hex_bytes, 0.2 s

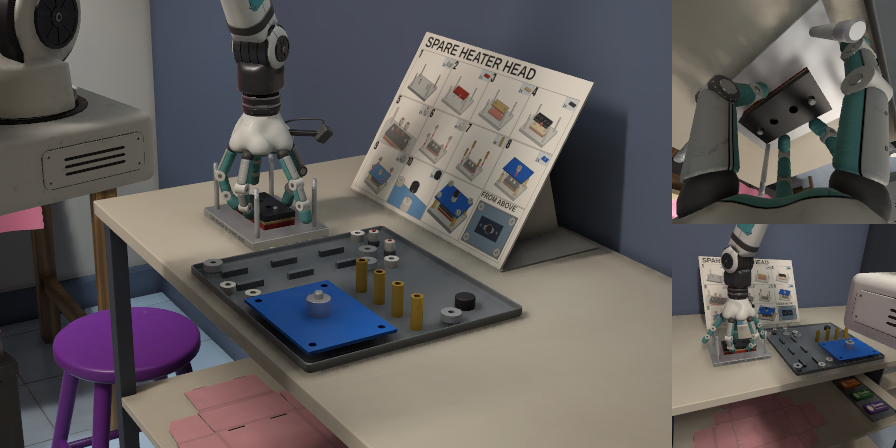R -112 606 1682, 0 100 0, -87 0 -49, 69, tips 0 -42 147, 91 -29 145, 25 34 147, -25 35 146, -100 -32 140. Base. Camera 645, 0 36 93, 100 -1 0

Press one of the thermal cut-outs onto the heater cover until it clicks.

8068037788008008009058008008008907CB79E8008008008008008007CA7E97D1800800800
